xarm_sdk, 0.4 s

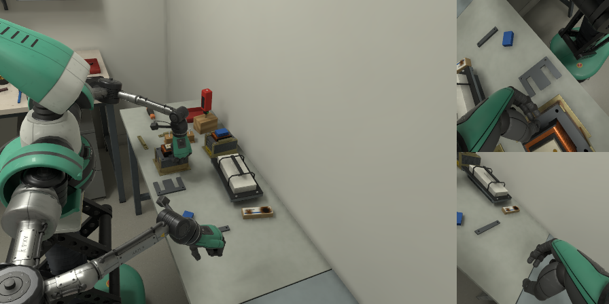R 410 -317 191, 0 0 -100, 95 30 0, 30, tips 15 25 124, 24 69 126, 6 70 125, -10 40 66, -22 40 59. L 411 275 81, -8 54 -84, -14 82 55, 3, tips 15 -38 124, 24 -56 125, 6 -56 125, -10 -40 66, -21 -39 59. Base. Camera 244 -912 1005, 26 76 -59, 96 -26 8
right.set_servo_cartesian([410.5, -317.2, 191.1, -179.9, -0.3, 107.5])
right.set_gripper_position(264)
right.move_thumb(15.2, 24.6, 124.4)
right.move_index(24.0, 69.1, 125.6)
right.move_middle(6.3, 69.5, 125.3)
right.move_ring(-10.1, 40.1, 65.9)
right.move_little(-21.8, 39.5, 59.0)
left.set_servo_cartesian([410.6, 275.0, 81.5, 146.7, 0.4, -170.6])
left.set_gripper_position(31)
left.move_thumb(15.2, -37.6, 123.5)
left.move_index(23.6, -56.2, 125.0)
left.move_middle(6.0, -55.9, 124.9)
left.move_ring(-9.8, -40.1, 65.8)
left.move_little(-20.9, -38.9, 59.2)
base.move(0.0, 0.0, 0.0)

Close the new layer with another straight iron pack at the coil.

right.set_servo_cartesian([410.5, -317.3, 191.1, -179.9, -0.3, 107.5])
right.move_thumb(15.2, 25.0, 124.7)
right.move_middle(6.3, 68.9, 125.2)
right.move_ring(-10.2, 40.2, 65.8)
right.move_little(-21.6, 39.5, 59.1)
left.set_servo_cartesian([410.6, 275.0, 81.1, 146.7, 0.4, -170.6])
left.set_gripper_position(0)
left.move_thumb(15.3, -42.3, 122.4)
left.move_index(23.4, -54.2, 123.8)
left.move_middle(6.0, -52.8, 123.9)
left.move_ring(-9.7, -40.9, 62.1)
left.move_little(-20.9, -38.9, 56.7)
base.move(-0.1, -0.1, 0.0)
